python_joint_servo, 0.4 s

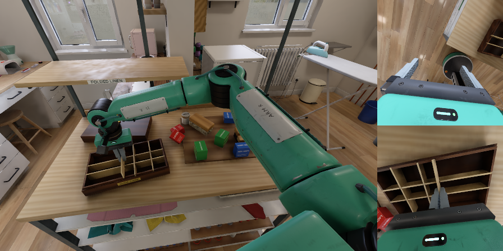R joints 98 8 -105 84 -80 77 -102, 590 56 67, 0 0 -100, 8 100 0, 3. L joints 138 68 -123 104 109 -98 32, 513 439 267, 0 0 -100, 0 -100 0, 110. Torso joints 624. Base. Head -23 39. Camera 135 -30 546, 71 -30 -63, -38 -92 0
right.servo_j([1.715, 0.141, -1.834, 1.462, -1.397, 1.347, -1.779])
right.gripper.move(0.003)
left.servo_j([2.415, 1.187, -2.153, 1.811, 1.902, -1.710, 0.559])
left.gripper.move(0.110)
torso.move(0.624)
base.move(0.000, 0.000, 0.000)
head.move(-0.395, 0.682)

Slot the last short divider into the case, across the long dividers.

right.servo_j([1.723, 0.143, -1.844, 1.483, -1.430, 1.328, -1.756])
right.gripper.move(0.000)
